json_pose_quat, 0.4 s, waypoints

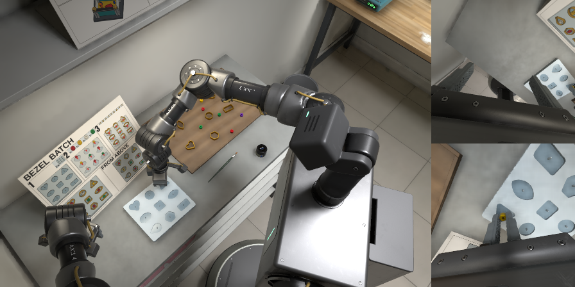R 521 -154 36, 0 1 -100, -34 94 1, 13. L 603 193 190, 0 0 -100, 0 -100 0, 110. Base. Camera 223 358 1267, 11 -51 -86, -96 -27 4
{"right": {"position": [0.521, -0.154, 0.036], "rotation": [0.001, 0.174, -0.985, -0.003], "gripper": 0.013}, "left": {"position": [0.603, 0.193, 0.190], "rotation": [0.000, 1.000, 0.000, -0.001], "gripper": 0.110}, "base": [0.000, 0.000, 0.000]}

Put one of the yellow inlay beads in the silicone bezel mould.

{"right": {"position": [0.521, -0.154, 0.028], "gripper": 0.010}}
